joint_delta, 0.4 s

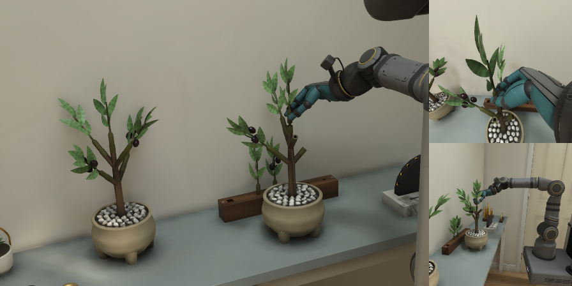R joints -9 -10 -21 104 44 46 5, 497 32 284, 23 74 -63, 94 -33 -4, 6, tips 12 27 105, 17 46 105, 3 46 105. Torso joints 383. Base. Camera -599 711 728, 85 -38 -36, -43 -90 -7

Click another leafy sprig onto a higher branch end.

R497500496528519481471494t502521492i499485493m501494497 B500500500
